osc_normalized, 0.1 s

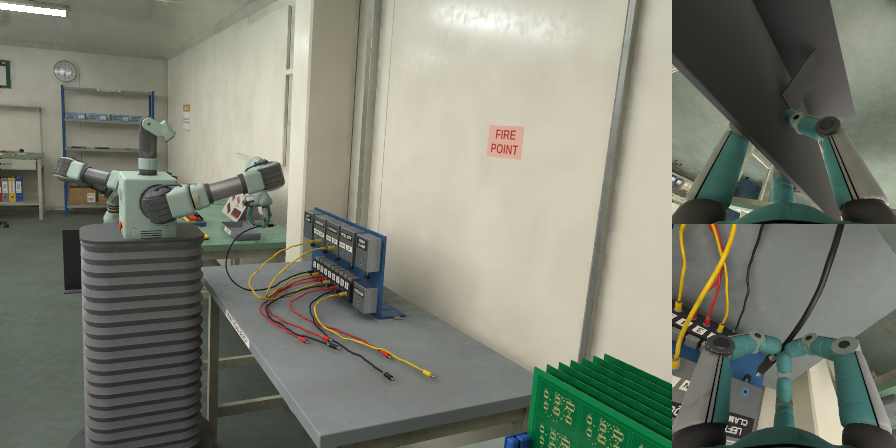R 455 20 225, 10 1 -99, -9 100 0, 4, tips 0 -12 133, 7 6 131, -7 5 133. L -64 677 51, -2 25 -97, 3 -97 -25, 0, tips 0 7 147, 5 -6 146, -4 -6 145. Base. Camera -198 -2078 650, 42 89 -18, 91 -41 6

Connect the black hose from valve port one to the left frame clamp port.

[0.115, 0.044, -0.021, 0.000, 0.000, 0.000, 1.00, 0.000, 0.007, -0.006, -0.006, -0.003, -0.006, 0.006, -0.003, -0.006, 0.000, 0.000, 0.000, 0.000, 0.000, 0.000, 0.19, 0.000, 0.000, 0.000, 0.000, 0.000, 0.000, 0.000, 0.000, 0.000, 0.000, 0.000, 0.000]
